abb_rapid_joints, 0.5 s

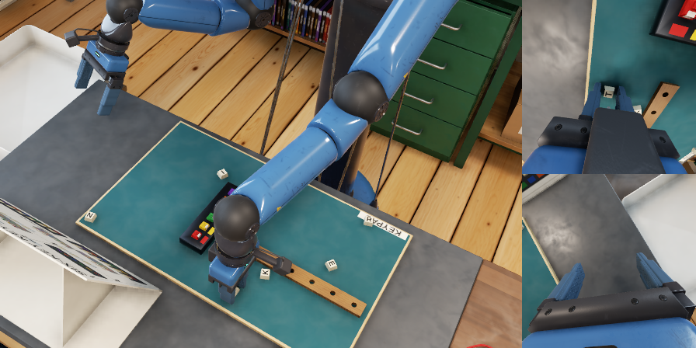R joints 30 -7 120 3 -85 170, 434 -406 96, 43 -18 -89, -34 -94 3, 94. L joints -12 38 48 0 -86 -77, 635 99 22, 0 0 -100, -100 -1 0, 30. Torso joints 725. Base. Camera 1120 386 1015, -58 -30 -76, -52 85 6
T_ROB_R: MoveAbsJ [30.2,-7.1,119.9,3.4,-85.3,170.0], vmax, fine, tool0;
T_ROB_R: g_MoveTo 94.0;
T_ROB_L: MoveAbsJ [-11.9,38.0,47.6,-0.1,-85.5,-77.4], vmax, fine, tool0;
T_ROB_L: g_MoveTo 29.7;
Set_torso [725.1];
Set_base [0.0,0.0,0.0];

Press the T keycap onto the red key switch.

T_ROB_L: MoveAbsJ [-11.9,38.1,47.4,-0.1,-85.4,-77.4], vmax, fine, tool0;
T_ROB_L: g_MoveTo 0.0;
Set_base [0.0,-0.1,0.0];
